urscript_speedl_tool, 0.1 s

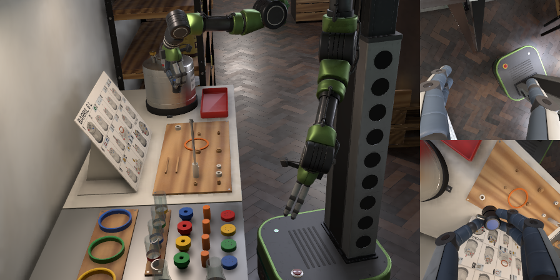R -168 658 1702, 4 100 -5, 61 -6 -79, 17, tips 0 -17 143, 12 18 146, -12 17 146. L 207 856 1218, -26 94 22, 36 -12 93, 126, tips 0 75 145, 12 -74 147, -12 -74 147. Base. Camera 868, -3 47 88, 100 6 0

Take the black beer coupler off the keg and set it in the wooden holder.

speedl(in_tool([-0.115, 0.063, 0.192, 0.00, 0.00, -0.05]), a=5) # right
rq_move(251) # right
set_thumb([0.000, 0.000, 0.000]) # right
set_index([0.000, 0.000, 0.000]) # right
set_middle([0.000, 0.000, 0.000]) # right
speedl(in_tool([0.000, 0.000, 0.000, 0.00, 0.00, 0.00]), a=5) # left
rq_move(0) # left
set_thumb([0.000, 0.000, 0.000]) # left
set_index([0.000, 0.000, 0.000]) # left
set_middle([0.000, 0.000, 0.000]) # left
set_base([0.000, 0.000, 0.00])
